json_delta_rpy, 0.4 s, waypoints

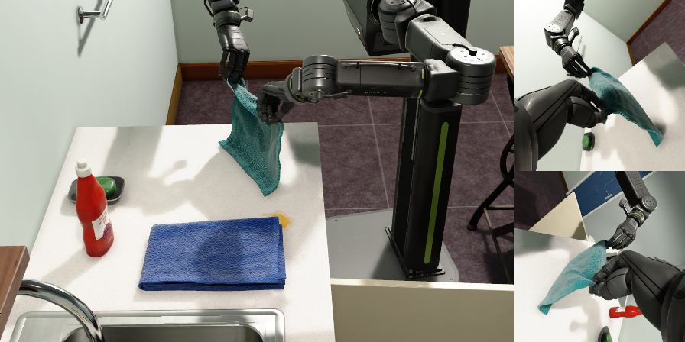R 463 205 1098, 26 26 -93, -35 92 16, 0, tips 14 32 105, 19 45 106, 4 44 106, -11 38 102, -23 40 91. L 402 392 1097, 35 -6 -93, -26 95 -16, 0, tips 13 -37 104, 18 -49 106, 4 -37 104, -11 -38 102, -23 -40 91. Camera 606 1724 1990, -10 -79 -61, -99 15 -4

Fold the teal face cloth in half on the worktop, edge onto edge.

{"right": {"position": {"x": -74.2, "y": -24.3, "z": -65.3}, "rotation": {"roll": -7.7, "pitch": 11.4, "yaw": -1.1}, "grip": 0.00, "thumb": {"thumb_x": 0.1, "thumb_y": 18.6, "thumb_z": -7.6}, "index": {"index_x": -3.1, "index_y": -12.8, "index_z": -5.5}, "middle": {"middle_x": 0.4, "middle_y": -6.0, "middle_z": -2.7}, "ring": {"ring_x": 0.0, "ring_y": -0.2, "ring_z": -0.1}}, "left": {"position": {"x": -73.6, "y": -23.7, "z": -65.1}, "rotation": {"roll": -0.8, "pitch": 13.5, "yaw": 0.6}, "thumb": {"thumb_x": 1.2, "thumb_y": -12.5, "thumb_z": -5.3}, "index": {"index_x": -1.0, "index_y": 8.7, "index_z": -3.1}, "middle": {"middle_x": 0.0, "middle_y": 2.8, "middle_z": -1.1}, "ring": {"ring_x": 0.0, "ring_y": 0.1, "ring_z": 0.0}, "little": {"little_x": -0.1, "little_y": -0.7, "little_z": 0.1}}}
